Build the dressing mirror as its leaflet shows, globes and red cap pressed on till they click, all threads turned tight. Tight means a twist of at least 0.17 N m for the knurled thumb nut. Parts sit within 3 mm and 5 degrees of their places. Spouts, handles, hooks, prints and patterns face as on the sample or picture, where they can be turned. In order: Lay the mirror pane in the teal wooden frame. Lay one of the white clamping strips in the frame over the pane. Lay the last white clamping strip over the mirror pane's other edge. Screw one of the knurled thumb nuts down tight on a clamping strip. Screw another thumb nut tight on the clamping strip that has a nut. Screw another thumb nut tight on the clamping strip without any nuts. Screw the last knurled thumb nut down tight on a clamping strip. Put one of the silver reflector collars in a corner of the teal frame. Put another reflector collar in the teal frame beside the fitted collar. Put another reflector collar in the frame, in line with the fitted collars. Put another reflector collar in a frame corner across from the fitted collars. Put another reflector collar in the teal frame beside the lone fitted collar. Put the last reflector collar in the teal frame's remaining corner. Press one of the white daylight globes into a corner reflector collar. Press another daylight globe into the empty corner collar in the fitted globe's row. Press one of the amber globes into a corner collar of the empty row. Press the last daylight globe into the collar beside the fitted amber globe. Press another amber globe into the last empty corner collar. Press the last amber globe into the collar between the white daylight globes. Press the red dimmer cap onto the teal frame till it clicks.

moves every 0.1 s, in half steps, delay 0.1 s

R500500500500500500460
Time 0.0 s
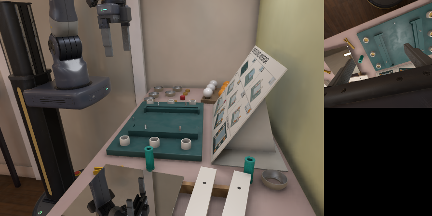C522 R466523420500600501526499596110e412433476

R497502495496504500460
R495508487488510500460
R491514477482518497460
R489518467475526494500
R484522458468530493500
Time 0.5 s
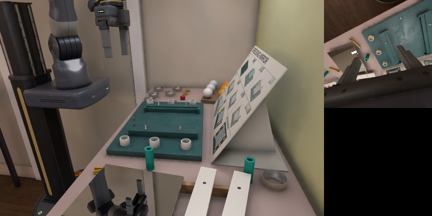C522 R465525416501600491536508593078e411433477

R482526450463534489500
R483530445464536482500
R482532443465536477500
R480534440466536471500
R479536438470536465500
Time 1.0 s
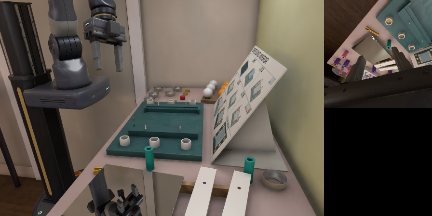C522 R461533402507591459566527570060e410432478

R479538438477532458500
R480538440482530455500
R481538441490528452500
R482536446498524450500
R482534446502522450500
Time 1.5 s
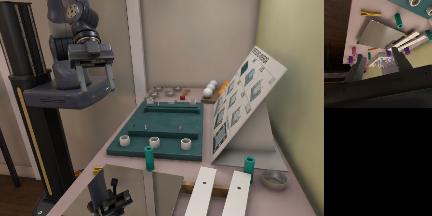C522 R456544386526576441590503544060e411434469

R484528454506518452500
R487526459512514453500
R486528462518514452500
R487530459520514451500
R487530459520510448500
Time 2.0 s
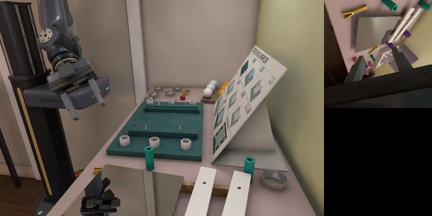C522 R453551375546567442589464528060e410441453

R487528459523508449500
R487524463525504452500
R490522468524502458500
R491522473524500462500
R492518475523496465500
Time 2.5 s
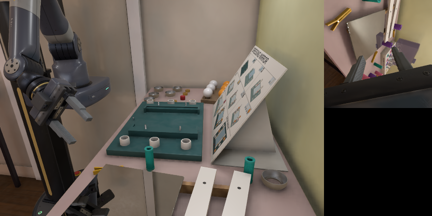C522 R450559364572552453562422508060e403453433

R493516476521494469500
R492514479519494473500
R492512484515494479500
R494510485513494483500
R496508489512494486500
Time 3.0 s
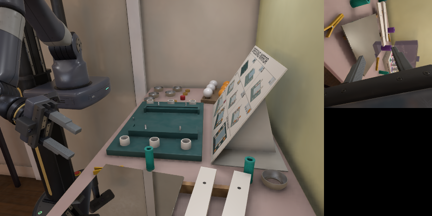C522 R448563358585539466540408495060e397466421

R498508492510494489500
R497504495507496491500
R498502497504498495500
hold
hold
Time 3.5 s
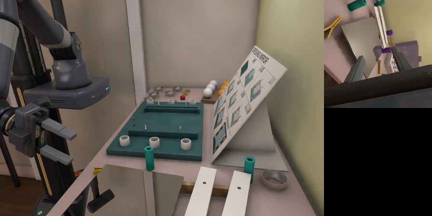C522 R447565355589535472533406489060e394472416

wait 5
R505518501
R512540500
R520556498
R523562496499500498500
R525556495
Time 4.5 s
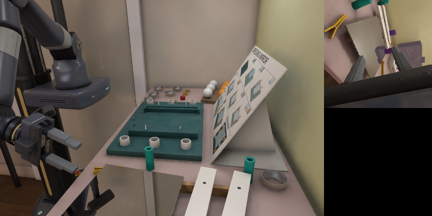C522 R449572355589535472533406490060e396478413

R526538494
R526524494
R526514494
R525508495
R520506495
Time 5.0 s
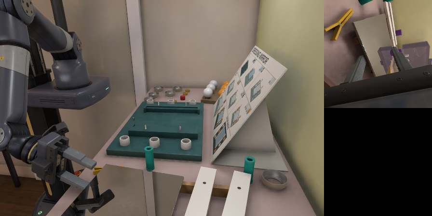C522 R456582353590534472532406490060e401487408

hold
R503498501
hold
hold
R500498500500500500460
R500498500500500500460
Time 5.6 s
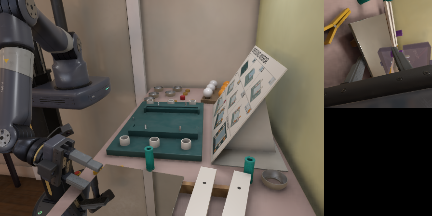C522 R459583352590534472532406490060e402488408

R499500503500500500460
R499498503500500500460
R499496503500500500462
R500496500
hold
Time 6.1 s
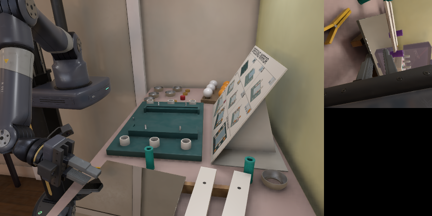C522 R459584352590534472532406489020e402488408

hold
hold
hold
R499500503
R504482502
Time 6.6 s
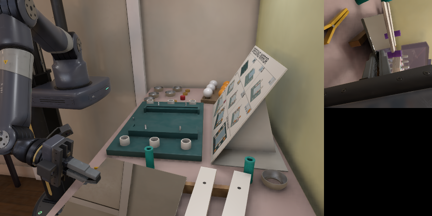C522 R459583352591531472530405490008e402489408

R509458499
R512430497
R510410501
R492396510501502506500
R479388524499506503500
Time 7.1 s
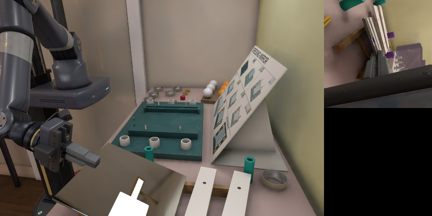C522 R461570352590533472531406489004e403478413

R485422560497518499500
R505466595498532497500
R530492613500538496500
R544498613500540496500
R549498606498538497500
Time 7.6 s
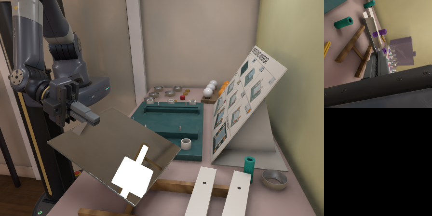C522 R460554369580535452530406482004e407456430

R548498600498536497500
R546496593498534497500
R545496592498534497500
R544496590498532497500
R542494587498530497500
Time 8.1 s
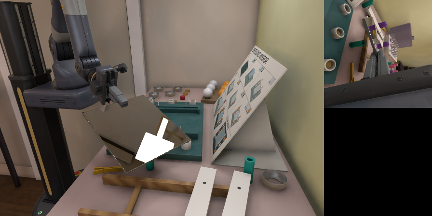C522 R472555396557536426522407472004e431450448

R540494579498528497500
R537496573497528495500
R534498564497524495500
R527498554498520497500
R521498546496516498500
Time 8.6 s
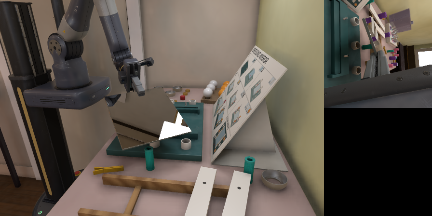C522 R481555417534536413514407467004e449450473

R515500537496512498500
R512504528496510498500
R508504516
R504502507495502499500
R501500502
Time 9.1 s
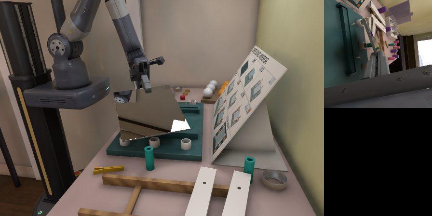C522 R485556427524535410509407466004e455452482

hold
hold
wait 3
R496494498
R496494498495500499500
hold
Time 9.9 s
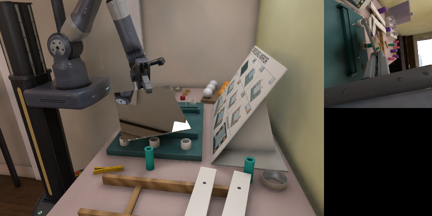C522 R485556427524535409508406466004e455453482

R498498501496500500500
R497496499
hold
B499497505
B497491513
B494484522
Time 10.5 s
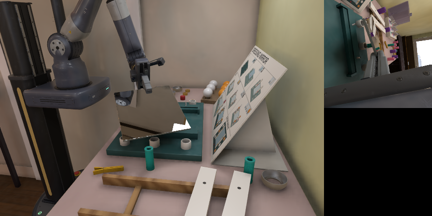C522 R486556427524534409509406467004e455453482

B492478530
B490472539
B488467547
B486461554
B485456561
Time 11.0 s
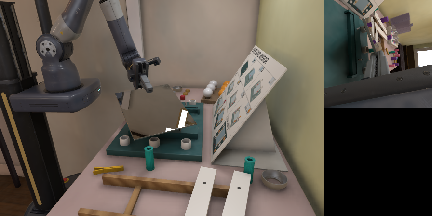C522 R486556430537534414513406469004e449453480

B485453566
B484449572
B483446575
B482443579
B482443580
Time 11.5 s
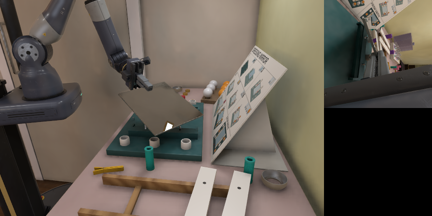C522 R486556434556534425520406473004e437453474

B482441582
B482440583
B482442581
B482444579
B483445577
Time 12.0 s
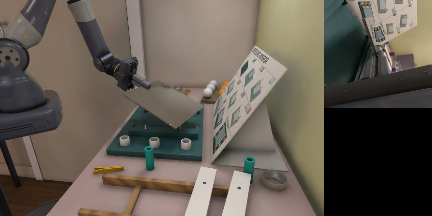C522 R484556439578534447528406481004e426453463

B483448573
B484452568
B486457561
B487461554
B489466547
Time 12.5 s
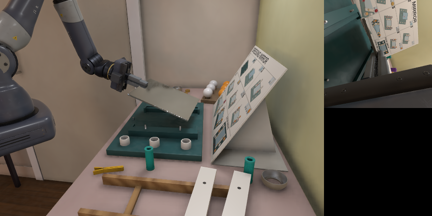C522 R482556443589534469532406489004e419453451

B490471541
B492478532
B494484523
B496491514
hold
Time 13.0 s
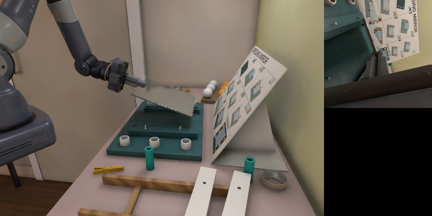C522 R481556445592534480533406493004e417453444

R498496501
hold
hold
hold
R503518493493500497500
R507538491489502497500
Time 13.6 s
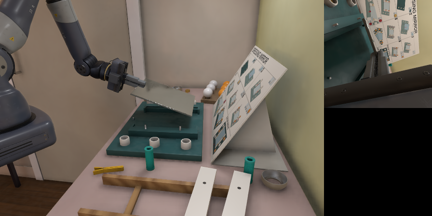C522 R480556446592534481533406493004e417453444

R508542493489502497500
R506534494
R502526496
R501518497
R501506502498500497500
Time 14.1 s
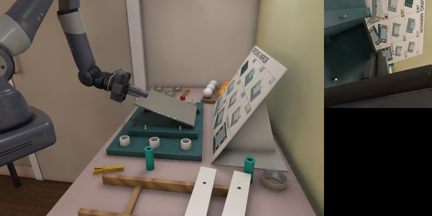C522 R482566444592533478533406498004e424463451

R500500504
R500498504
R499498503
R499500498503500498500
R498500497506498499500
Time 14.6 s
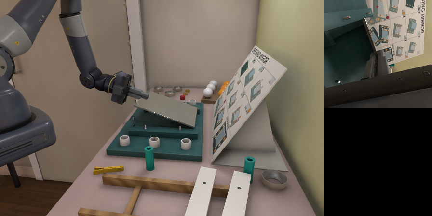C522 R482568446592532478533406498004e424465452

R499500494503498498500
R499502494503500498500
R499500494
R499498494
hold
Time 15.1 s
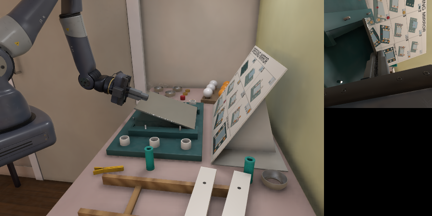C522 R482569445592533480532406494004e425465452

hold
hold
R500498496501502502540
R501496495501502502540
R502498496500500500540
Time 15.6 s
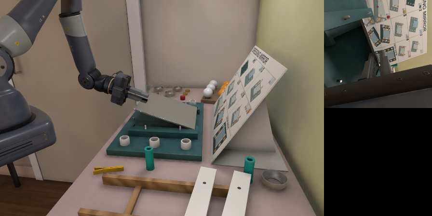C522 R482569444592534480533406493016e425465452

R502504499499500498540
R502516499
R501526497
R501532497
R501532497
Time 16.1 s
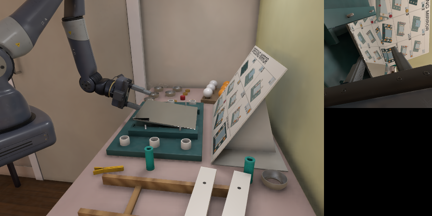C522 R482573444592533480533406494061e427468453

R502530499
R502526499
R501516497
R501508497
hold
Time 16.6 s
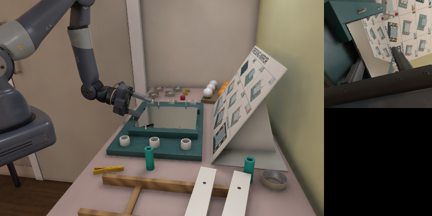C522 R483579444592533480532406494061e430475457

hold
R489496502
R479490503
R468486505
R467480503
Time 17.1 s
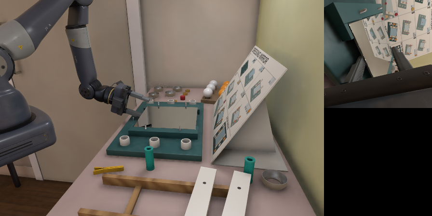C522 R480578445592533480532406494061e428475458

R476462503
R487446494498498504500
R503452470489494516500
R516470444479488531500
R523484426471482538500
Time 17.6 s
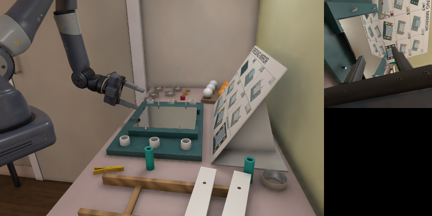C522 R476568441590539480540408501061e422463452

R525492417468480540500
R528500414469476542500
R528502414471472541500
R528504411470468536500
R527504412471466534500
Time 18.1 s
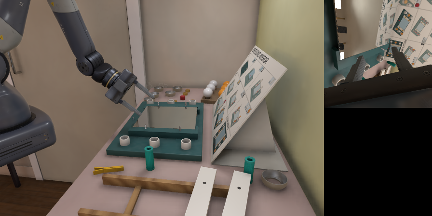C522 R484568420574565484566434535061e426447423

R527504412473462533500
R528504414474458530500
R527504416474456527500
R526504422478454525500
R525504425478452522500
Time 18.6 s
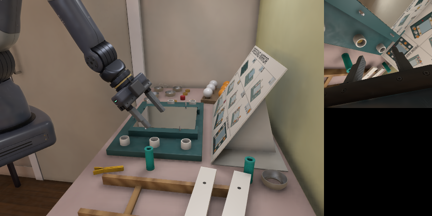C522 R491569397558581492559465573061e427443401

R523504426477452521500
R519504430481452518500
R518504436482452517500
R519504438483450515500
R520504437483448515500
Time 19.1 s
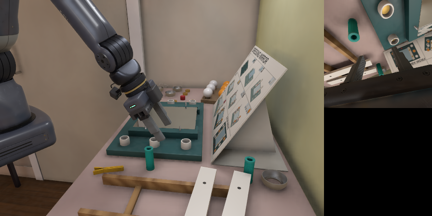C522 R498570379545589500523488597061e429444387

R519502438483448515500
R517502439482448513500
R517502439482448513500
R518502440483448515500
R517500443486448515500
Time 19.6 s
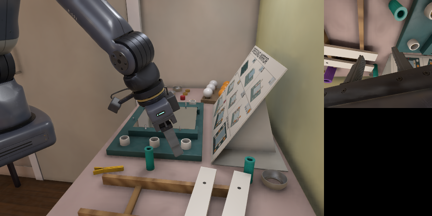C522 R503571362532595506475503597061e433449377

R516500441486446515500
R516502444487448513500
R515502447487452513500
R512500451489456513500
R513498455489458513500
